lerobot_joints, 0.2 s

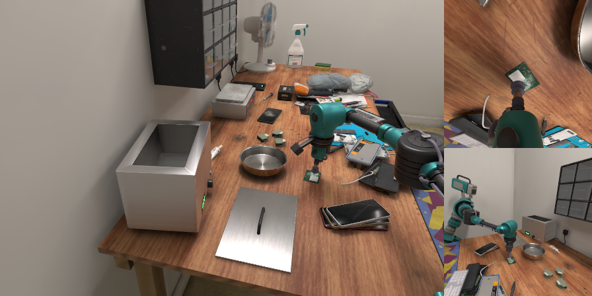R joints 130 89 -106 32 -82 85 -117, 288 -709 28, 0 0 -100, 86 -50 0, 0. Torso joints 293. Camera 356 98 554, 23 -83 -50, -96 -27 0
{"j1.pos": 129.7, "j2.pos": 88.7, "j3.pos": -105.7, "j4.pos": 31.8, "j5.pos": -81.7, "j6.pos": 85.0, "j7.pos": -117.0, "grip.pos": 0, "t1.pos": 292.7}

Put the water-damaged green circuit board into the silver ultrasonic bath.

{"j1.pos": 125.2, "j2.pos": 88.4, "j3.pos": -108.1, "j4.pos": 31.9, "j5.pos": -75.6, "j6.pos": 81.2, "j7.pos": -117.7, "grip.pos": 0, "t1.pos": 292.7}
